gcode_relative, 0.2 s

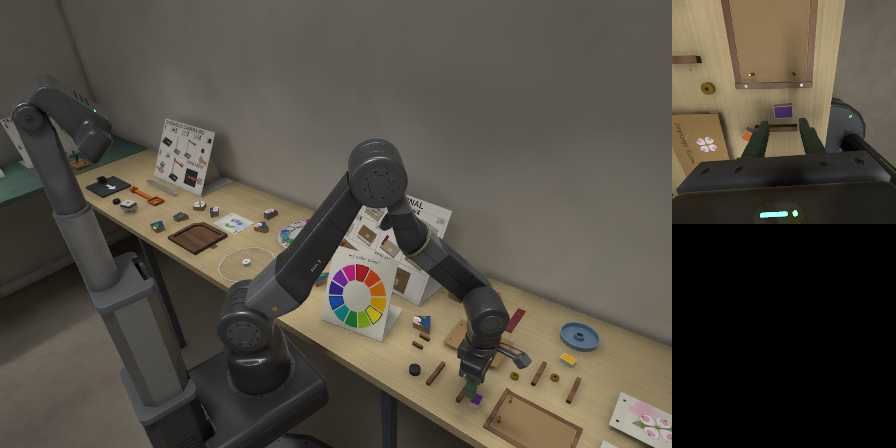R 425 -347 59, 0 0 -100, -96 -28 0, 43. Base. Camera -181 -726 928, 48 70 -53, 80 -60 -7

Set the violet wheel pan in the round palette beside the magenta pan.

G91 G1 X1.7 Y-5.0 Z-1.4
